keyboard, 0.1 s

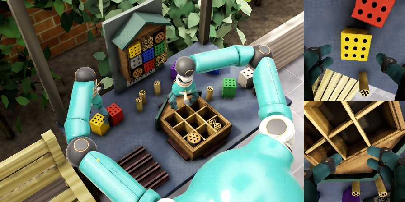R 69 1113 919, -2 100 10, -99 -1 -13, 41, tips 0 -29 145, 12 29 146, -12 28 147. L -283 1125 875, -1 100 0, 87 1 -49, 72, tips 0 45 145, 12 -44 147, -12 -43 147. Base. Camera 1222, -4 76 64, 100 5 0

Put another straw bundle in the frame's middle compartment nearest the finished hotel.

R> a23 f1 w14
